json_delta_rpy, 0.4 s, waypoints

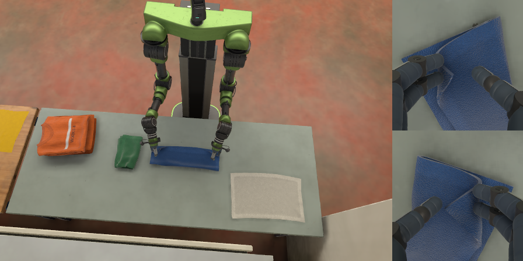R 515 -219 854, 27 0 -96, -87 -44 -25, 35, tips 0 -27 146, 12 25 147, -12 25 147. L 496 193 855, 26 0 -96, 88 -42 24, 32, tips 0 25 146, 12 -24 147, -12 -23 147. Base. Camera 1096 104 2599, -40 -3 -91, -12 99 2

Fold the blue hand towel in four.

{"right": {"position": {"x": 10.3, "y": -0.8, "z": -0.4}, "rotation": {"roll": -0.4, "pitch": 12.0, "yaw": 0.0}, "grip": 0.60, "thumb": {"thumb_x": 0.0, "thumb_y": -20.4, "thumb_z": 0.0}, "index": {"index_x": 0.0, "index_y": 20.2, "index_z": 0.0}, "middle": {"middle_x": 0.0, "middle_y": 20.2, "middle_z": 0.1}}, "left": {"position": {"x": 10.8, "y": -0.1, "z": 0.3}, "rotation": {"roll": -0.5, "pitch": 11.8, "yaw": 0.0}, "grip": 0.60, "thumb": {"thumb_x": 0.0, "thumb_y": 21.8, "thumb_z": 0.1}, "index": {"index_x": 0.0, "index_y": -21.8, "index_z": 0.0}, "middle": {"middle_x": 0.0, "middle_y": -21.9, "middle_z": 0.0}}, "base": {"forward": -0.1, "left": -0.3, "turn_left": 0.0}}
